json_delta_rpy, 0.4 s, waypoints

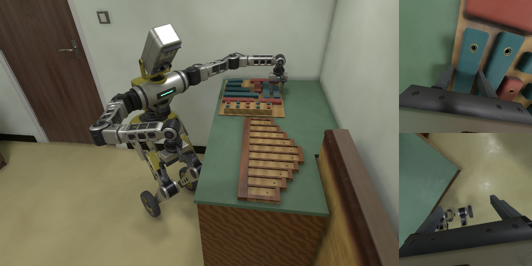R 502 -229 899, 0 0 -100, 0 -100 0, 110. L 277 727 813, 0 0 -100, -77 -64 0, 54. Base. Camera 1179 -609 1652, -64 48 -60, 64 77 -7

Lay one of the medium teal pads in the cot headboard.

{"right": {"position": {"x": 0.0, "y": -0.1, "z": -0.1}}, "left": {"position": {"x": 0.0, "y": -0.4, "z": -1.3}, "rotation": {"roll": 0.0, "pitch": -0.1, "yaw": 0.0}, "grip": 0.13}}
